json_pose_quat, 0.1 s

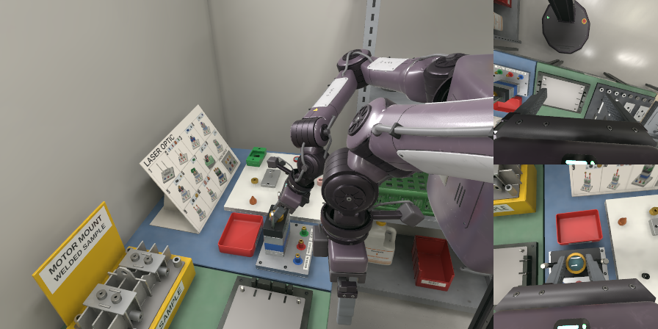R 454 -229 123, 49 -9 -87, -17 -99 0, 38. L 323 131 303, 0 0 -100, 0 100 0, 110. Base. Camera 387 491 782, 15 -82 -56, -99 -12 -9
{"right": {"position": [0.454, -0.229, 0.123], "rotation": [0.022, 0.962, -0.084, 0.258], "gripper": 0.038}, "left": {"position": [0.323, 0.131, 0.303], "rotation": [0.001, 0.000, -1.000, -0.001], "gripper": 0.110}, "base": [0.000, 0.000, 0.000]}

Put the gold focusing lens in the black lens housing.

{"right": {"position": [0.454, -0.230, 0.123], "rotation": [0.022, 0.962, -0.084, 0.257], "gripper": 0.054}}
